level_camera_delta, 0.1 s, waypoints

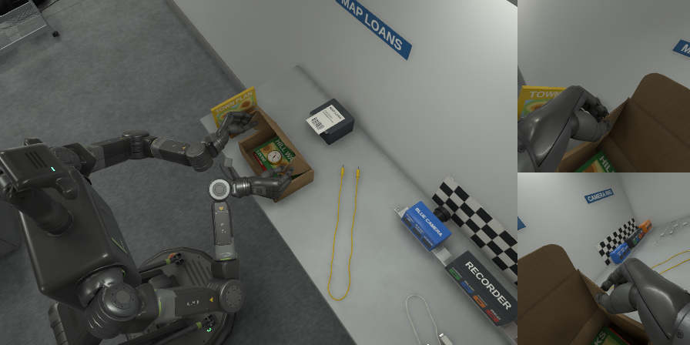R -14 1031 571, 66 30 69, 75 -19 -64, 0, tips 17 41 124, 16 53 126, 6 45 63, -10 43 56, -22 42 51. L -124 1029 758, 93 30 22, 17 19 -97, 0, tips 17 -41 124, 20 -55 125, 4 -52 125, -12 -46 120, -27 -50 109. Base. Camera 1185, -9 87 48, 99 10 0

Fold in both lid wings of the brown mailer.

R483535494509498484500t503533483i508465478m500500500r500499500l501499501 L486535489510502483500t500470484i499522489m501509494r500502499l500500500 B500500500
